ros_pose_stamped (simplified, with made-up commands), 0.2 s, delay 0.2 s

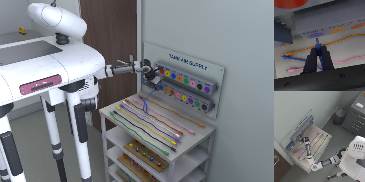R 834 92 150, 50 1 -87, 1 -100 0, 12. Base. Camera -256 -932 924, 59 66 -47, 75 -66 0
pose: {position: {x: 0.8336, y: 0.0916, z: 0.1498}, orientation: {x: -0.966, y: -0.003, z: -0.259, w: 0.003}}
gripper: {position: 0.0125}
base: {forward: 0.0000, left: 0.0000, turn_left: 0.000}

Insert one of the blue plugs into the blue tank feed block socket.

pose: {position: {x: 0.8451, y: 0.0916, z: 0.1497}, orientation: {x: -0.966, y: -0.004, z: -0.258, w: 0.001}}
gripper: {position: 0.0000}
